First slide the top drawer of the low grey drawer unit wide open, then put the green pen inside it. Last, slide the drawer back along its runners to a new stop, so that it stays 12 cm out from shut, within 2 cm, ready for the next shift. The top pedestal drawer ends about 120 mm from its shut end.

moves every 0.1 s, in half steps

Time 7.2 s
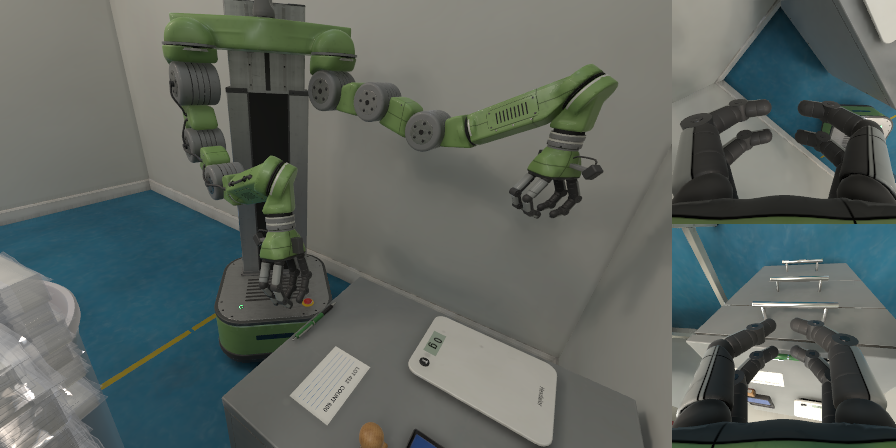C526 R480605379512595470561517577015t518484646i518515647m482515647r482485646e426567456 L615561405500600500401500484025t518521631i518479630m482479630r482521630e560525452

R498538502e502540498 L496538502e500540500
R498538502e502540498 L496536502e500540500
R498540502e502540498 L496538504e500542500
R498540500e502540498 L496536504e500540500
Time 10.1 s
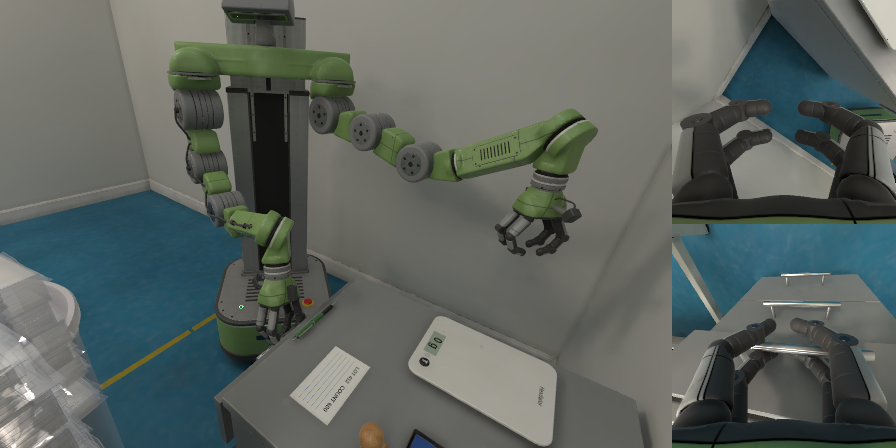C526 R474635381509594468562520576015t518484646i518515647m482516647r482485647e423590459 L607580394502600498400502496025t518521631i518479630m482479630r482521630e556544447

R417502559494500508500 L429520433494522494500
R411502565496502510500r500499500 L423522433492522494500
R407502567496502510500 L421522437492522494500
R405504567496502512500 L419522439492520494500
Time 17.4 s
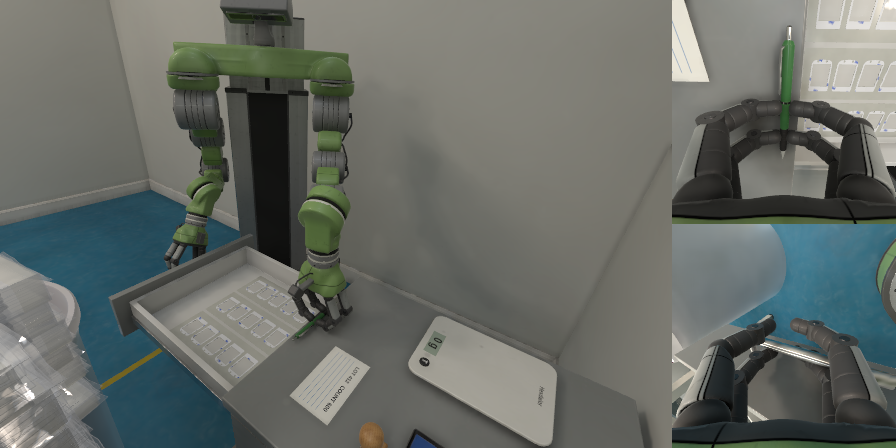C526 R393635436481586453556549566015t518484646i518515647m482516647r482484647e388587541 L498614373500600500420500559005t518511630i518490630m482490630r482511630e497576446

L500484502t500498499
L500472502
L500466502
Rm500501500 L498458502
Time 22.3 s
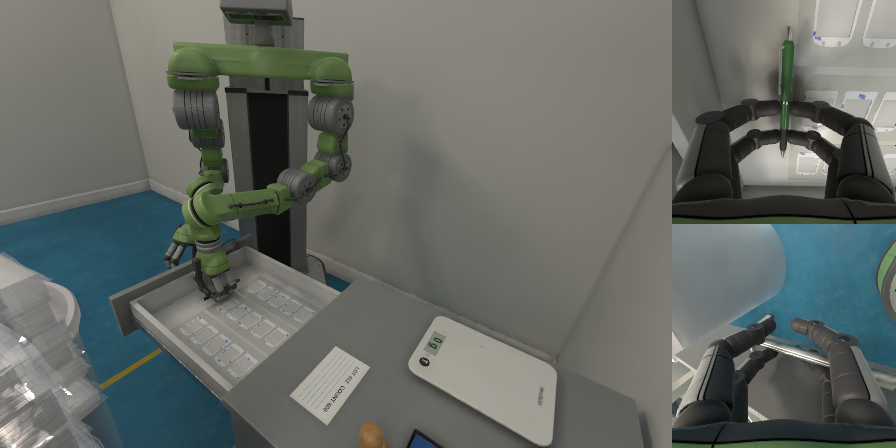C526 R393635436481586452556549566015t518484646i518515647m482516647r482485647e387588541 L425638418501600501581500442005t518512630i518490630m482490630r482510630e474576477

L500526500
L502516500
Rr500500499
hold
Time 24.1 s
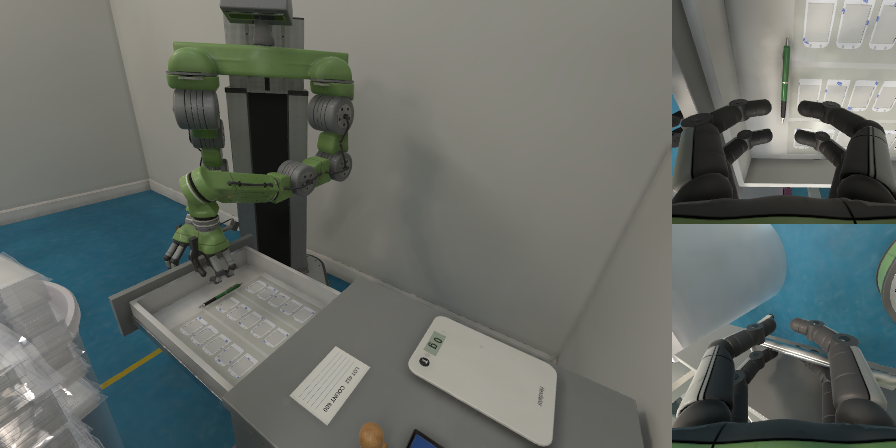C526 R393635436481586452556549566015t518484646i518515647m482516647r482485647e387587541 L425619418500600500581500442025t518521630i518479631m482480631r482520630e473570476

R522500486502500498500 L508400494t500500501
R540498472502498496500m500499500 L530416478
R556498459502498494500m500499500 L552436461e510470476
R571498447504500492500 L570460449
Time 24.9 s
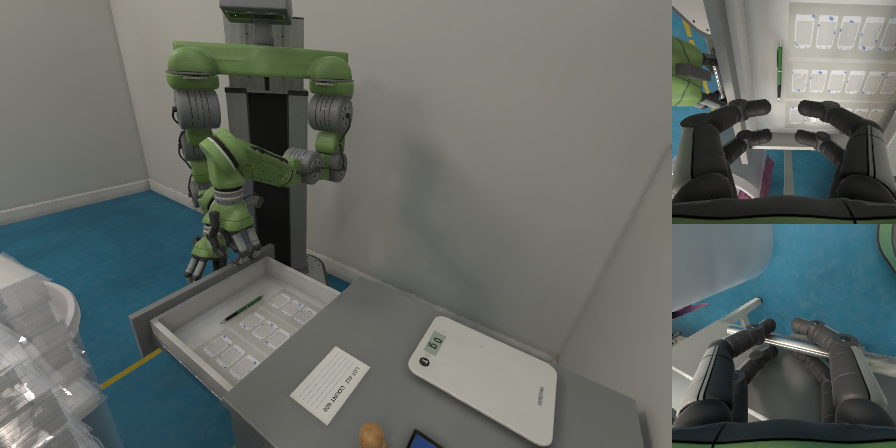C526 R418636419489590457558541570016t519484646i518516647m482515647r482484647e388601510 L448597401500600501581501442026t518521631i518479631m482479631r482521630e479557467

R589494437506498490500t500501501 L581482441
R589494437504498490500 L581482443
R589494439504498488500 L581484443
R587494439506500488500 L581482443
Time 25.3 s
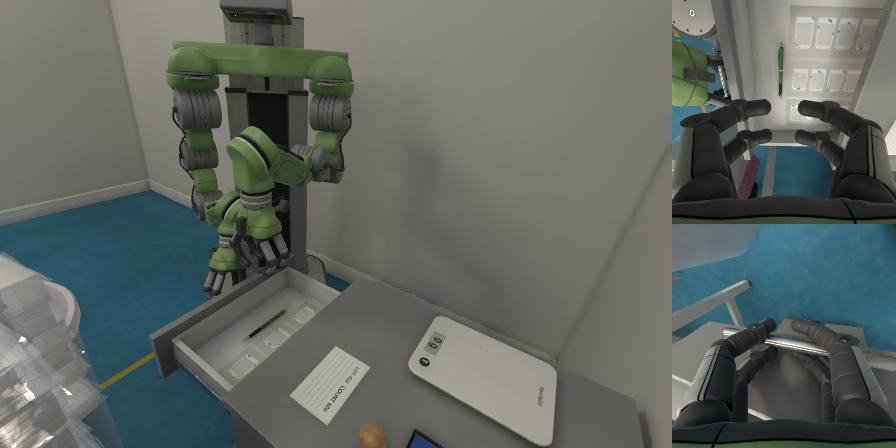C526 R434636408494591460559536572016t519484647i518516647m482515647r482484647e398603491 L464593390500600501581501442026t518521631i518479631m482479631r482521630e485553459

R585494441506500490500 L581482443
R577494447504498492500t499501499 L581482441
R566494455504498492500i500499500 L579482443
R548494466504500492500 L572484451
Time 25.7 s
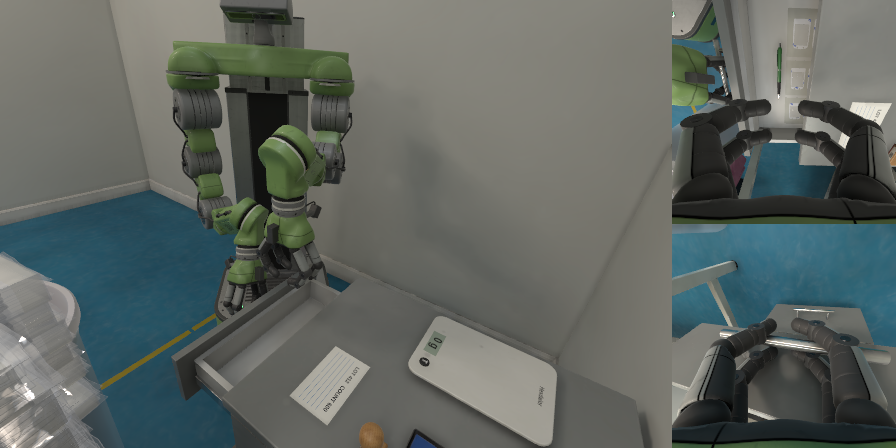C526 R453636395501593464561528574015t518485647i518516647m482515647r482484647e409602477 L483590376500600501581501442026t518521631i518479631m482479631r482521630e491547449

R534494476502500494500 L560486457
R522496486 L544488470
R514498492t500500499i500499499 L530490480
R506498496500500498500 L516496490
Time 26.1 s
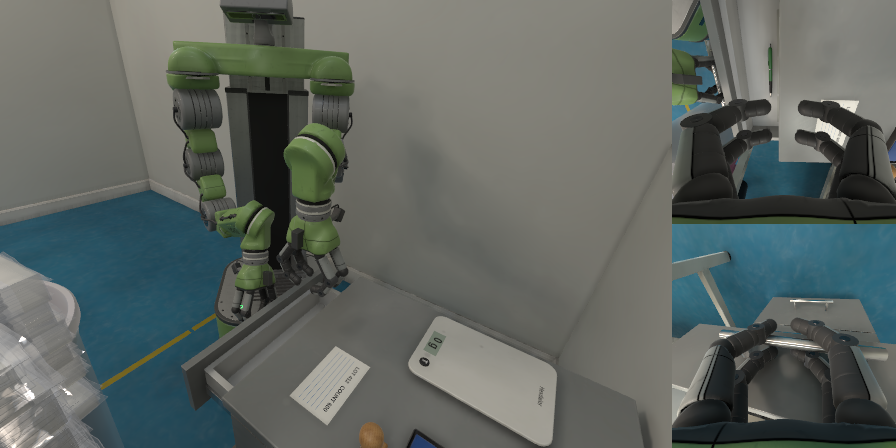C526 R458635391503594465561526575014t518485646i518515647m482515647r482484647e413601472 L494587369500600501581501442026t518521631i518479631m482479631r482521630e496544443

R502498500 L506498498
Rt501499500
hold
R500494502t500496501i500504500m500504500r500497500
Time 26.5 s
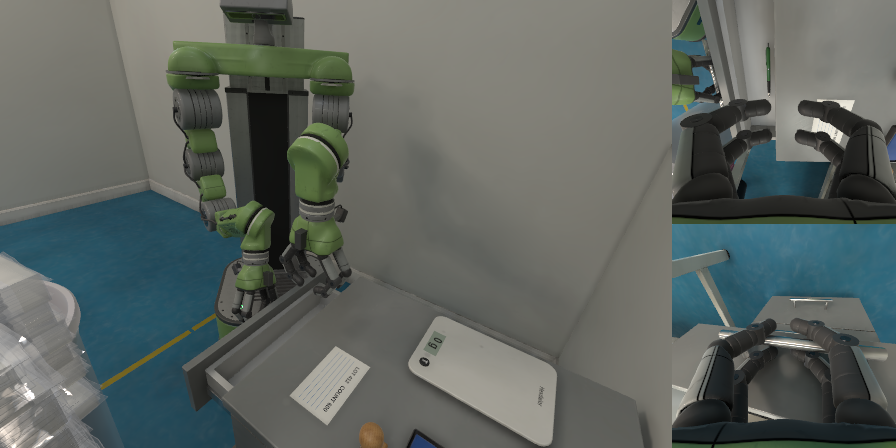C526 R459635391504594465561526575014t519485646i518515646m482515647r482484647e413601472 L494587368500600500581500442026t518521631i518479631m482479631r482521630e496544443

R498476510t500489501i500511500m500509500r500491500
R496456518t500482500i500519500m500514500r500486500
R486438528t500482500i500520500m500512500r500488500 L500498502
R470430538t500492500i500516500
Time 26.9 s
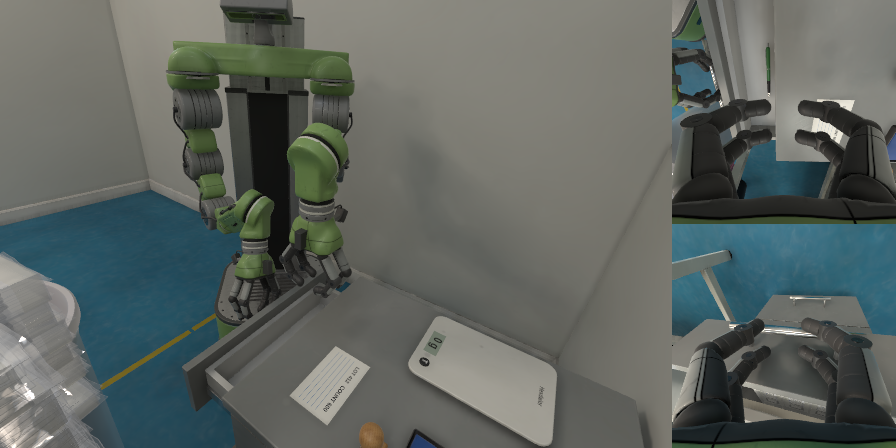C526 R458629394504593465561526575040t519471647i518527646m482525647r482475647e412600473 L494587368500600500581500442026t518521631i518479631m482479631r482521630e496544443

R450430548t500501500i500504500
R438438551i500497501
R444452543i500494501
R460468530i500495500
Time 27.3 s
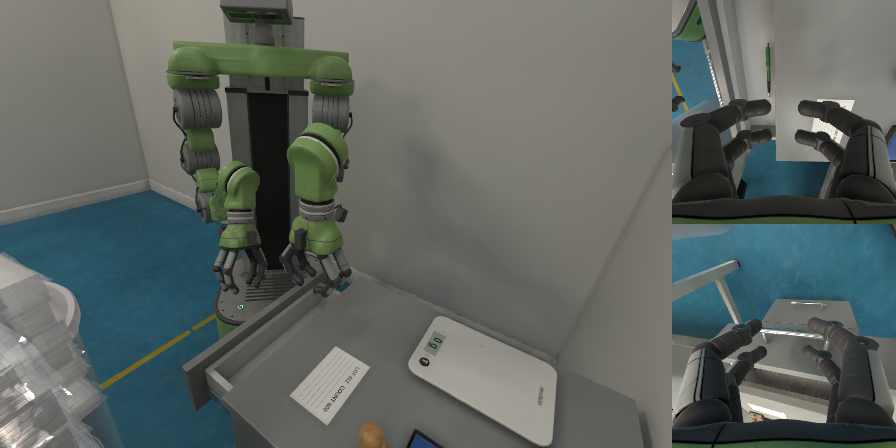C526 R447614404505593464561526575049t519469647i518533647m482530647r482470647e407597479 L494587368500600500581500442026t518521631i518479631m482479631r482521630e496544443

R478484516t500501500
hold
hold
R498500502
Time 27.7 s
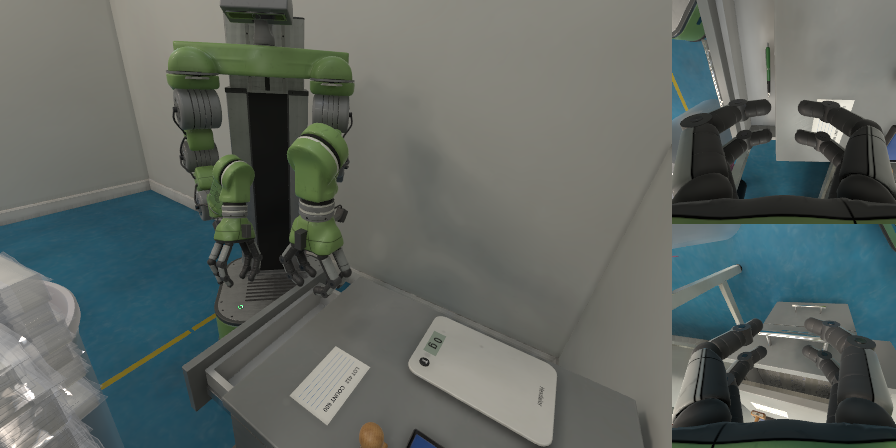C526 R444612405504594465562525575045t519469647i518531646m482530647r482470647e406596480 L494587368500600500581500442026t518521631i518479631m482479631r482521630e496544443

hold
hold
hold
hold
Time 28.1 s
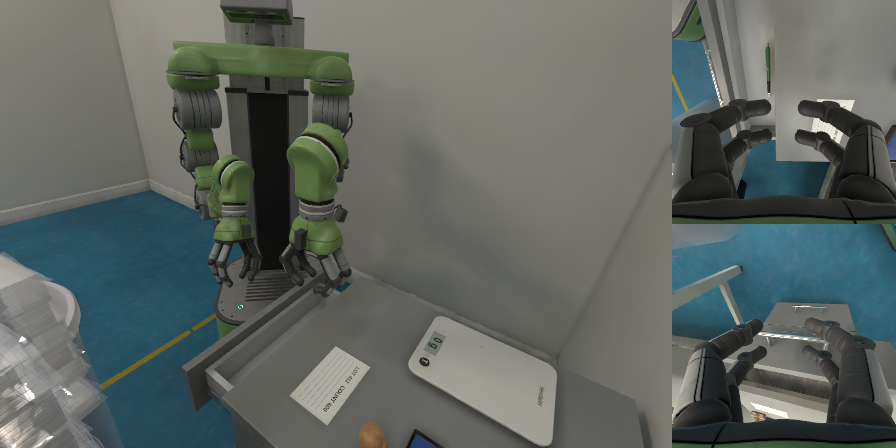C526 R444612405504594465561526575045t519469647i518531646m482530647r482470647e406596481 L494587368500600500581500442026t518521631i518479631m482479631r482521630e496544443

hold
hold
hold
hold
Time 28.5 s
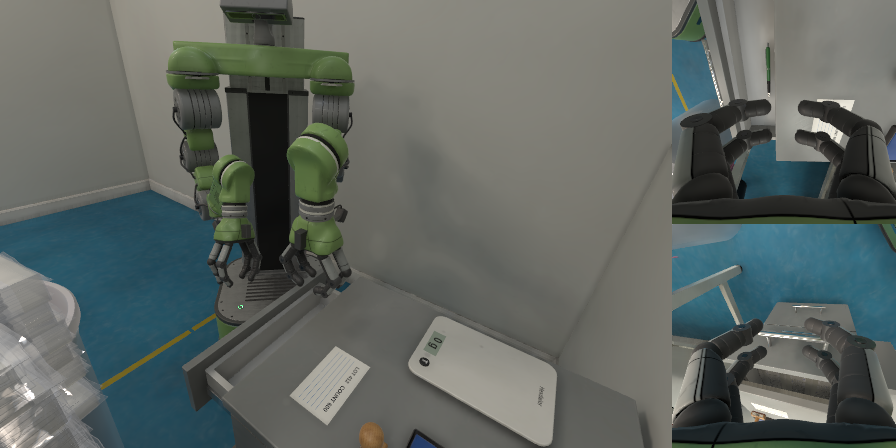C526 R444612405504594465561526575045t519469647i518531646m482530647r482470647e406596481 L494587368500600500581500442026t518521631i518479631m482479631r482521630e496544443

done
